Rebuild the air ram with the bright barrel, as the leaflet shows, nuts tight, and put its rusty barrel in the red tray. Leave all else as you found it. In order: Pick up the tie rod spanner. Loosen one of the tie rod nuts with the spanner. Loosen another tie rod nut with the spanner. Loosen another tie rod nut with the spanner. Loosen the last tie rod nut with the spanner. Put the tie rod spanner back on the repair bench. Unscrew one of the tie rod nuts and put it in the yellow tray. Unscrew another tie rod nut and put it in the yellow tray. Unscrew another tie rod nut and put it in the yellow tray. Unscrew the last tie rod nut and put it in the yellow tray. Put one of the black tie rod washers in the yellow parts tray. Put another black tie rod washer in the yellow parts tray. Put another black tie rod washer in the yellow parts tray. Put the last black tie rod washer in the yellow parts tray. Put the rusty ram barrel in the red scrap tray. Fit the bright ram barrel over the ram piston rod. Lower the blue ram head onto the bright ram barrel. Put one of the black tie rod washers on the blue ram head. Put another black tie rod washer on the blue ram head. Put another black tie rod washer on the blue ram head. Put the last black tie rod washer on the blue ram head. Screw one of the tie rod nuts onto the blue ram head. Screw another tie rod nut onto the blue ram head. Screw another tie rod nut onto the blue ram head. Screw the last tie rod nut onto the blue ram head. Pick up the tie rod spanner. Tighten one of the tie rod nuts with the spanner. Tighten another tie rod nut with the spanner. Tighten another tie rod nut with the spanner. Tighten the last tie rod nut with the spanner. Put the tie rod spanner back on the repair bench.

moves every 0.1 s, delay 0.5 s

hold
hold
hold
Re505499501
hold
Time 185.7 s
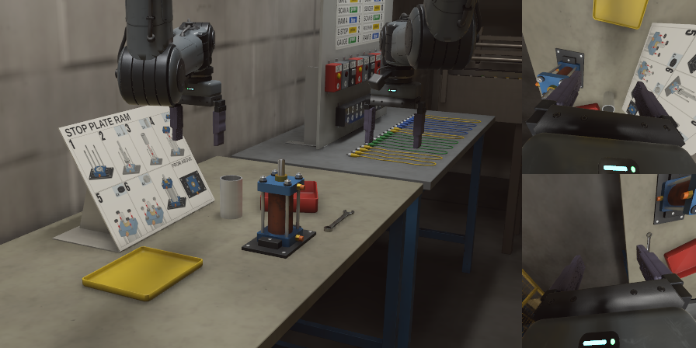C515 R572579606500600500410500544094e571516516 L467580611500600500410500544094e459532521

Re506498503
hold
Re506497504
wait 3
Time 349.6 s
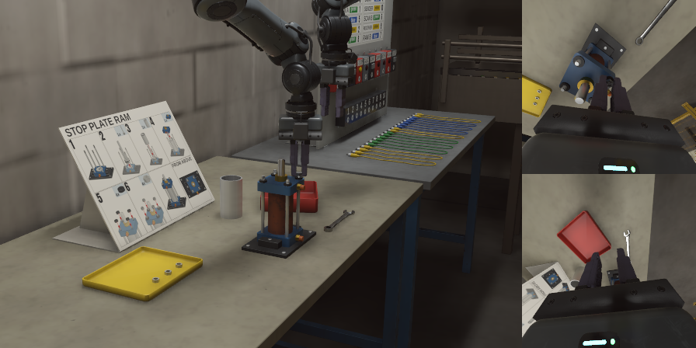C515 R546578687500600500590500457030e602480725 L523600621500600500599500511013e481499569

L500500500500443500500e500501499
L500500500500443500500e499498500
L500500500500444500500e499498501
L500500500500444500500e500500500
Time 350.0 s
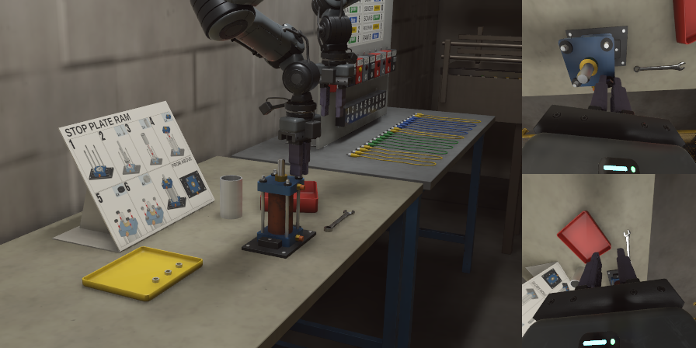C515 R546578687500600500590500457030e602480725 L523600621500600500555500583013e484507563

L500500500500443500500e500500501
L500500500500443500500e499498501
L500500500500443500500e501502499
L500500500500443500500e501501499
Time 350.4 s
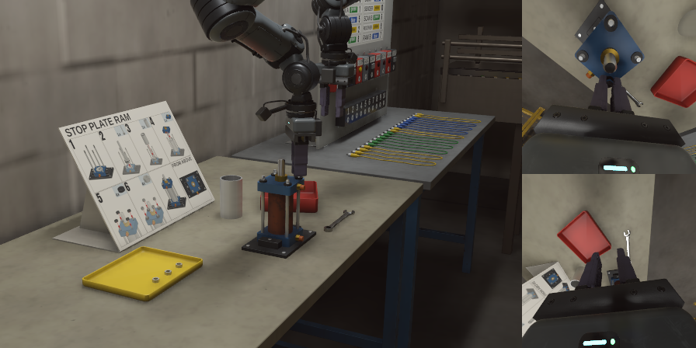C515 R546578687500600500590500457030e602480725 L523600621500600500472500596013e485508562

L500500500500443500500e500500500
L500499500500445500500e500501500
L500498500500456500500
L500497500500469500500
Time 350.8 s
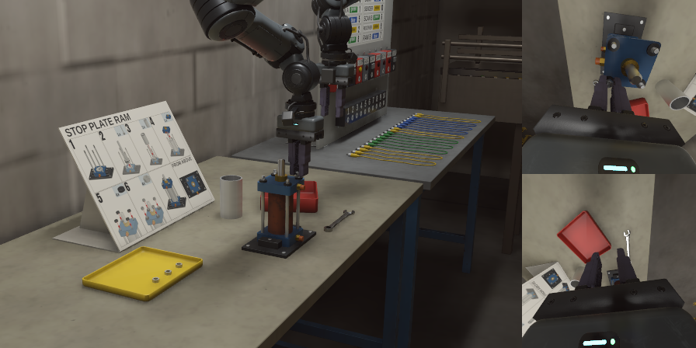C515 R546578687500600500590500457030e602480725 L523600621500600500409500541013e484507563

L500497500500484500500
hold
L500500500
hold
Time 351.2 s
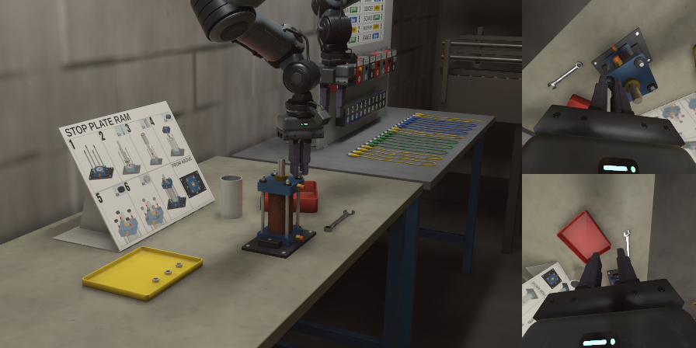C515 R546579687500600500590500457030e602480725 L523599621500600500409500459013e485508562

L500498500
L500488500e493488505
L499478500e487478509
L496472498e484476507
L493474492e485481498
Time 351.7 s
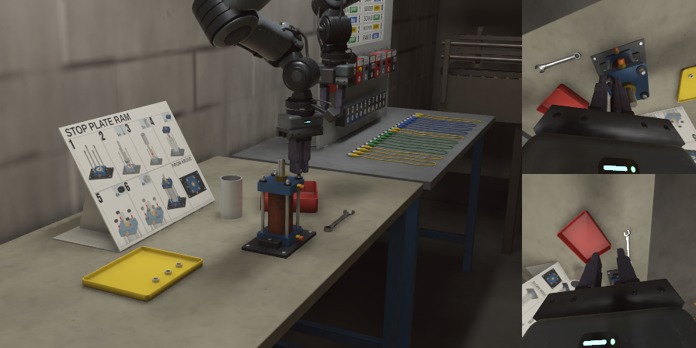C515 R546578687500600500590500457030e602480726 L523599621500600500419500441013e486510561

L484483483499502499500
L474494476500503499500
L465503467500504500500
L460510463500504500500
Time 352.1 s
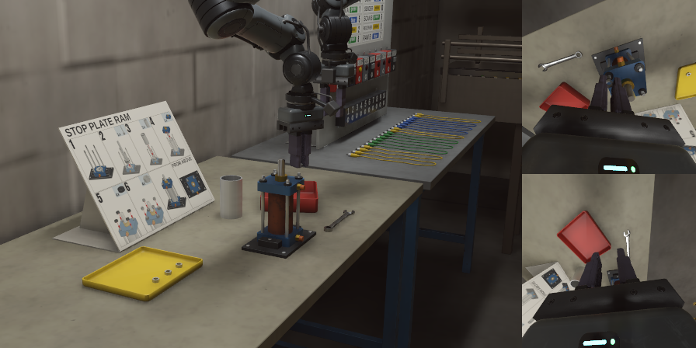C515 R546578687500600500590500457030e602480725 L523593621500600500419500442013e483505563

L459517462500504500500
L460523463500505500500e492494455
L462527464500505500500e495494460
L462527465500505500500e498495463
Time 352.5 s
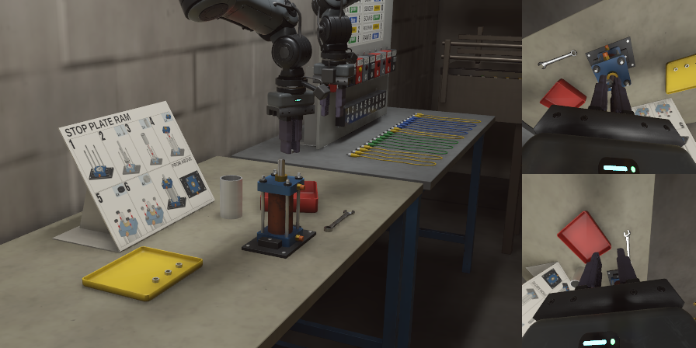C515 R546578687500600500590500457030e602480725 L516586614500600500417500444013e476499556

L462527464500505500500e501496466
L462528464500504500500e502497470
L462528464501504500500e503498475
L462527464501505501500e503498480
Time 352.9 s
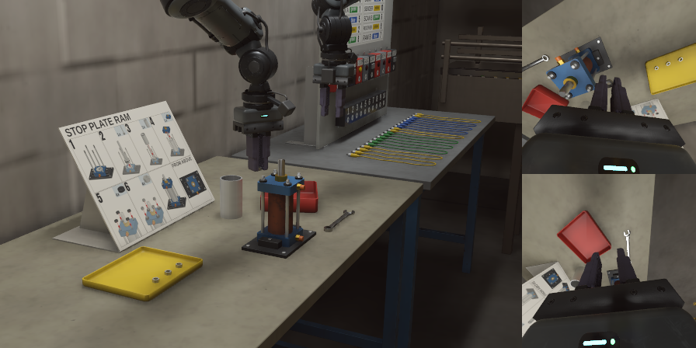C515 R546579687500600500590500457030e602480725 L498593597500600500414500449013e470496535

L462527464500505501500
L463527465500505500500
L463527465500505500500
L462527465500504500500
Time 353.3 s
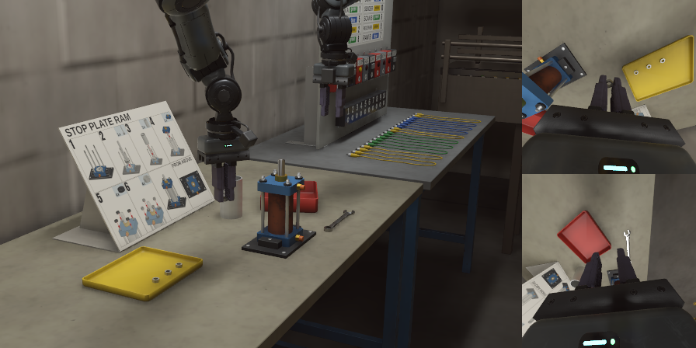C515 R546578687500600500590500457030e602480725 L481605581501600499410500456013e471494521

L465525468500504501500
L471522473500504501500e502508508
L481522482
L489521492500501500500
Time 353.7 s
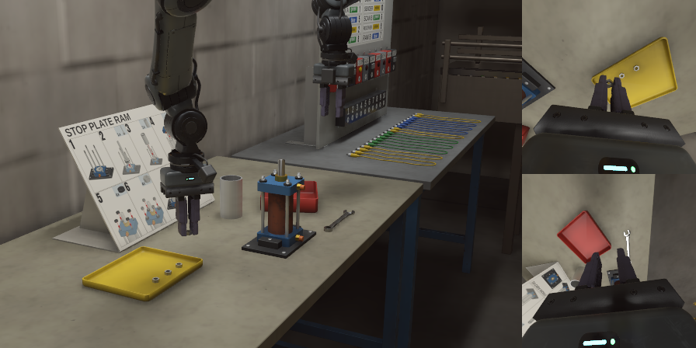C515 R546578687500600500590500457030e602480725 L464618565501600500407501463013e472495514

L497519497
L500514499500500501510
L500507500500500501509
L500502500
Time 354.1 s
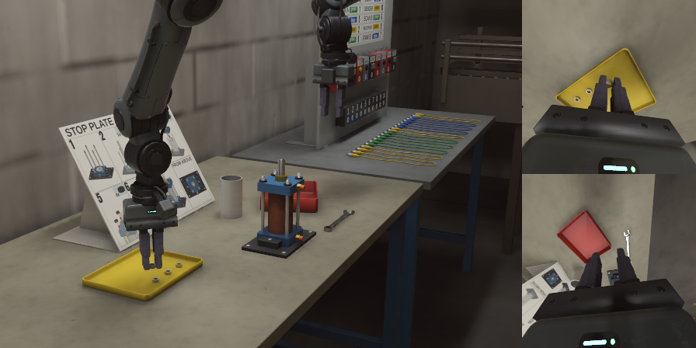C515 R546579687500600500590500457030e602480725 L450629551501600500405500469013e474498515

hold
hold
hold
hold
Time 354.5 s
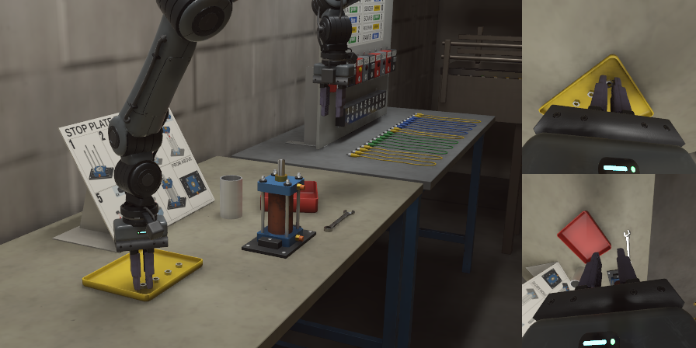C515 R546578687500600500590500457030e602480725 L447637549500600500405500470013e477505521

hold
L500489500
L501478502500500500504
L505476508500501500500
L514480517500502499500
L524479528500503499500e493487498
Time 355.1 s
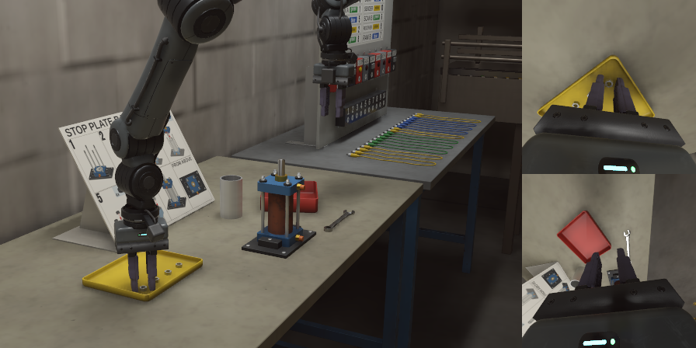C515 R546578687500600500590500457030e602480725 L447638549500600500405500470022e477505521

L529475536500504500500e492487502
L532473540500505500500e493490506
L533473541500505500500e494493511
L533473542500505500500e494493516
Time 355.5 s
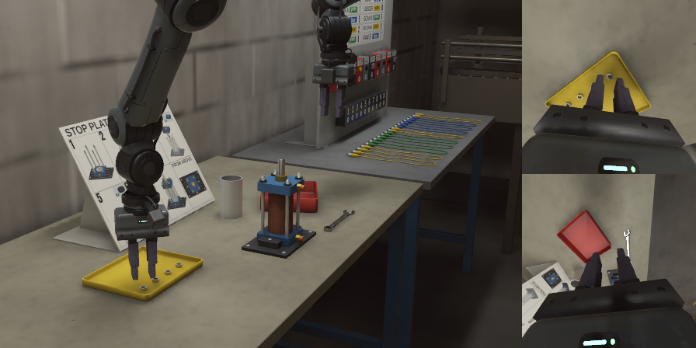C515 R546579687500600500590500457030e602480725 L448630550500600500404500470022e474500516

L534473542500505499500
L534473542500505499500
L533473542500505500500
L533473542500505500500
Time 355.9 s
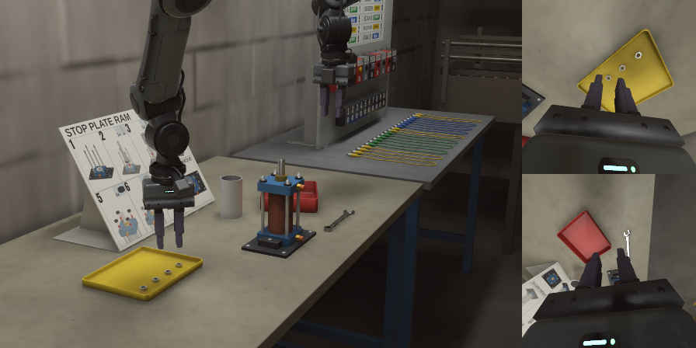C515 R546579687500600500590500457030e602480726 L460620565500600500403500476026e471494516

L533473541500505500500e498496537
L533473541500505500500
L533473542499505499500
L535476542499505499500
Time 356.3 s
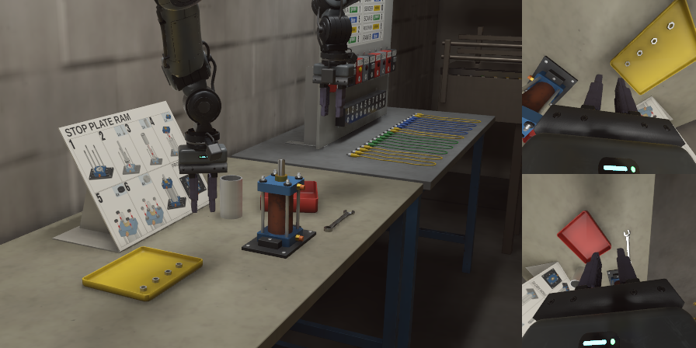C515 R546578687500600500590500457030e602480725 L475607584500600500401500484026e469492525

L534479542500505500500
L531487539500504500500e512496545
L527498534500504500500e513491544
L518511523e513497532
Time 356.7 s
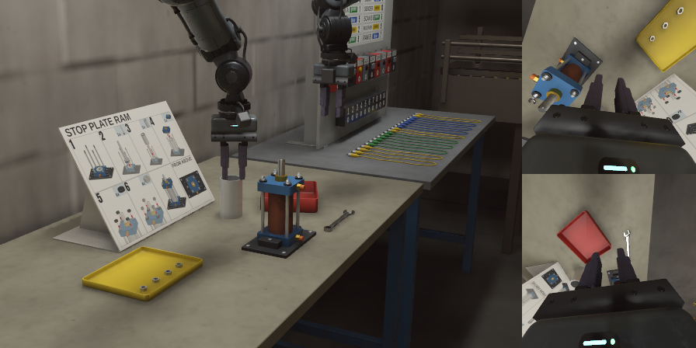C515 R546578687500600500590500457030e602480725 L489595602499600501400499492026e468491540

L510522512500501500500
L505527504
L502527501
L499523500e507515497
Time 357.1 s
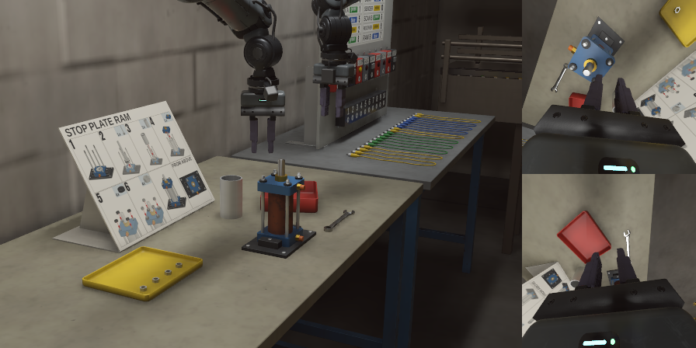C515 R546579687500600500590500457030e602480725 L504586621500600500400500499026e472490560

L500517500501500500487
L500509500
hold
hold
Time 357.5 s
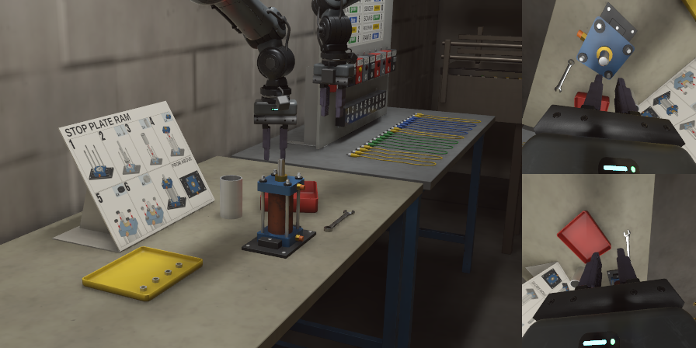C515 R546579687500600500590500457030e602480725 L509594627500600500400500501026e478493570

hold
hold
hold
hold
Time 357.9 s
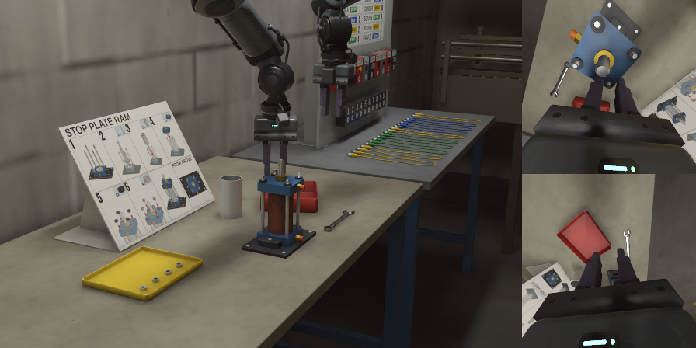C515 R546578687500600500590500457030e602480725 L509602627500600500400500501026e480498569

L500490500
L500480500
L499471499
L497467497499501500500
L490473493499502500500
L483485487499503500500
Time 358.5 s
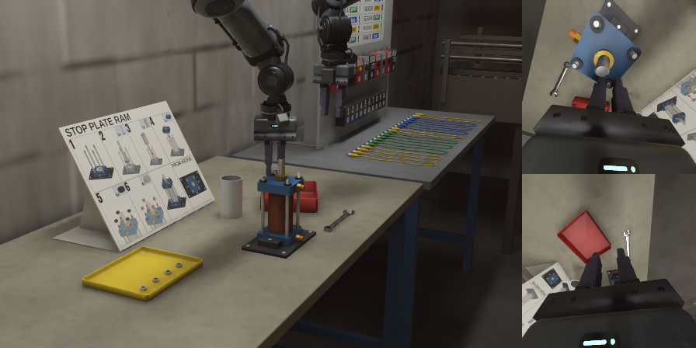C515 R546578687500600500590500457030e602480725 L509602627500600500400500501016e480498569

L472502478500506500500
L463517471500508500500e486495468
L459527468500508499500e489499468
L460532469500508500500e493503470
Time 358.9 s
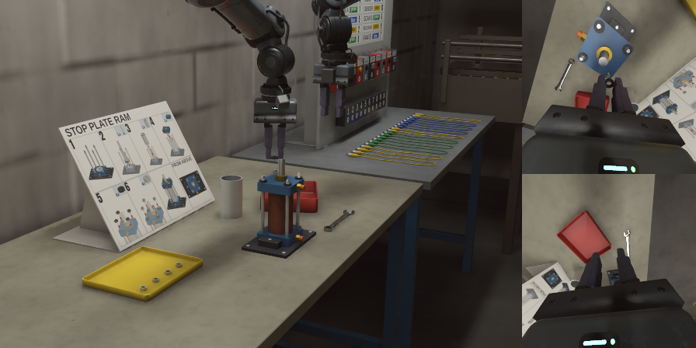C515 R546578687500600500590500457030e602480725 L509590627500600501400500502016e477492567

L461536469500509500500e496506474
L460536469501509500500e498505478
L459535469501508500500
L460535469500508500500
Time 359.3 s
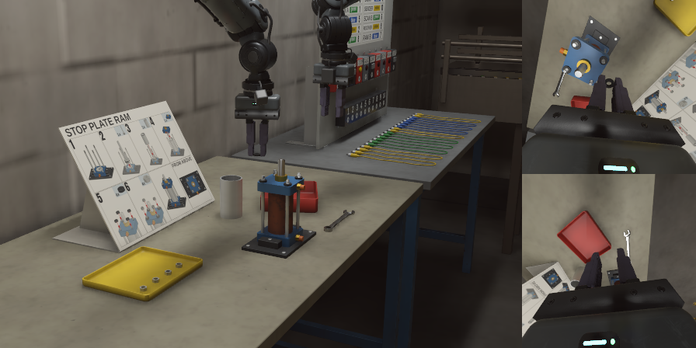C515 R546578687500600500590500457030e602480725 L497590618500600500401500510016e471489557

L462535470500509501500
L461534470500509501500
L463532471500508500500
L466530475501507500500
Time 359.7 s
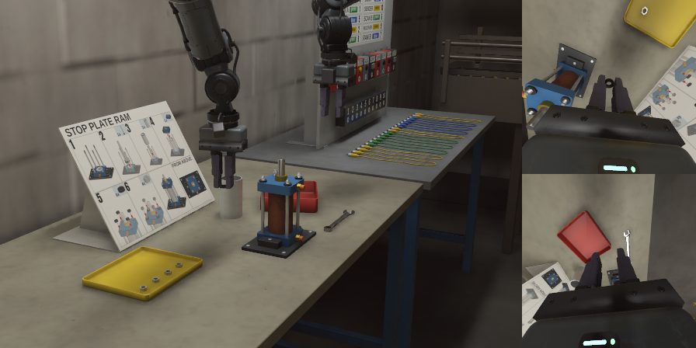C515 R546578687500600500590500457030e602480725 L479605604501600500403501523016e469491546

L476528483501505501500
L488526491500503501500
L496521497
L499515499500500500510
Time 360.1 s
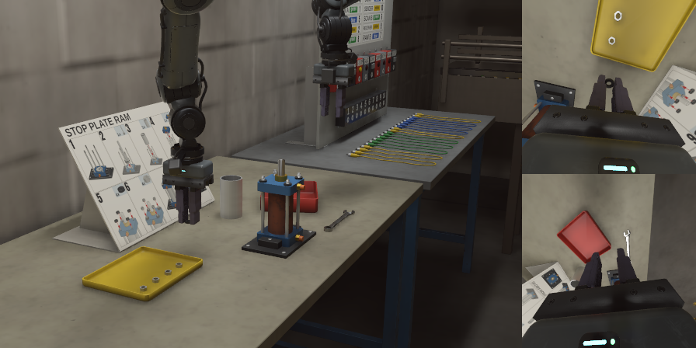C515 R546578687500600500590500457030e602480725 L462621590500600499407501536016e471495542

L500508500500500500509
hold
hold
hold
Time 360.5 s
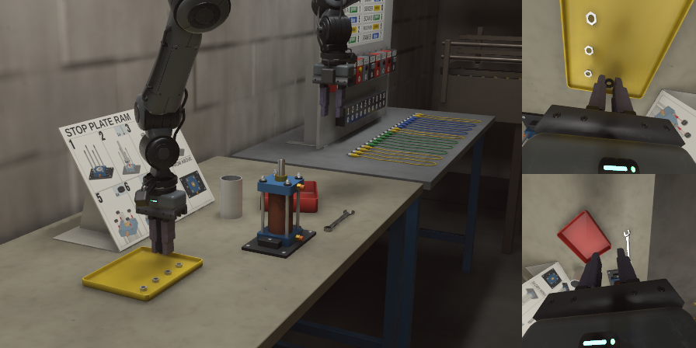C515 R546578687500600500590500457030e602480725 L451634582501600500410500544016e476504545

hold
hold
hold
L500489500
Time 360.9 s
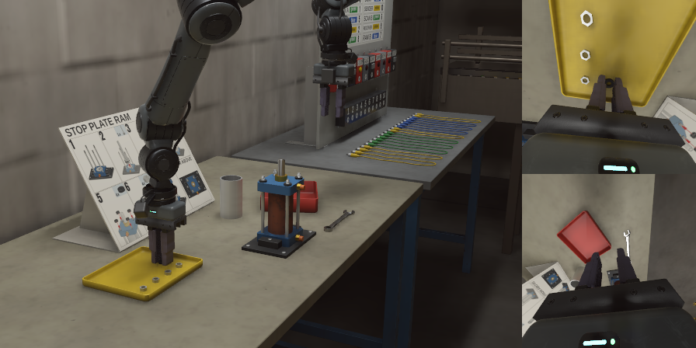C515 R546578687500600500590500457030e602480725 L451638582501600500410501544017e480507548

L501478501
L506474504500502501500
L517476510500505500500
L528474517500507500500
L535470522500508500500
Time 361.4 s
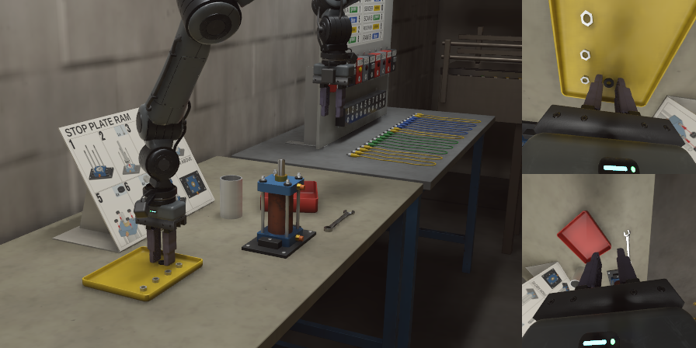C515 R546578687500600500590500457030e602480725 L451637582501600500410501544025e480507548

L538468524500509499500
L540467524500510499500
L540466524500510500500
L540467524500510500500
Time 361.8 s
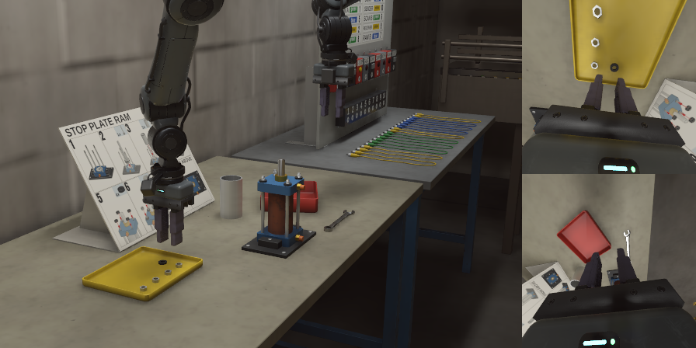C515 R546579687500600500590500457030e602480725 L456626585500600500412500548025e473499541

L540467525499510500500
L540468525499510499500e499488525
L540475525500510499500e502491529
L539483523500509500500
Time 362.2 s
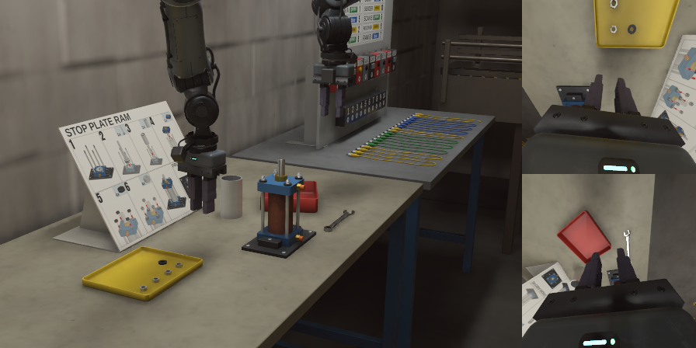C515 R546578687500600500590500457030e602480725 L473611595500600500420500560025e469491541

L531492518500506500500
L520500512500504500500
L509510506
L503517502
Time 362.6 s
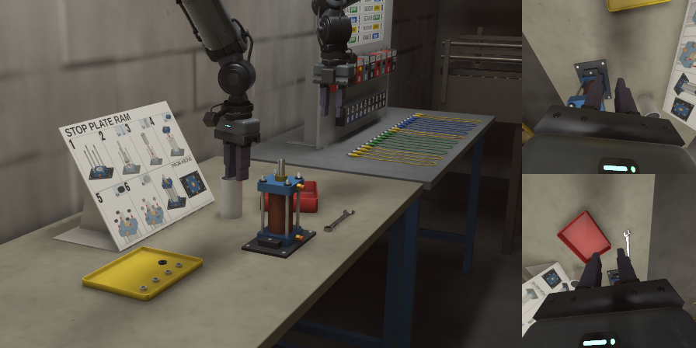C515 R546579687500600500590500457030e602480725 L491597607500600500430500572025e467486548

L501519500
L500516499500500500487
L500509500
hold
